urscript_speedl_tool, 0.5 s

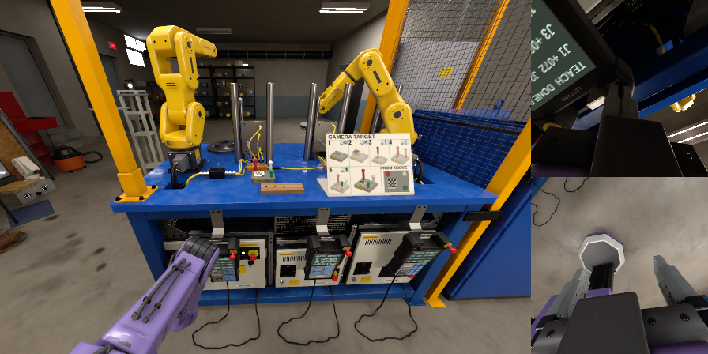R 405 158 139, 0 100 0, 91 0 -41, 94. L -294 665 548, -4 -16 99, -70 -70 -15, 6. Base. Camera 1354, 0 44 90, 100 0 0

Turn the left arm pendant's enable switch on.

speedl(in_tool([0.000, 0.000, 0.000, 0.00, 0.00, 0.00]), a=5) # right
rq_move(0) # right
speedl(in_tool([0.000, -0.001, 0.001, 0.01, 0.00, 1.23]), a=5) # left
rq_move(254) # left
set_base([0.000, 0.000, 0.000])
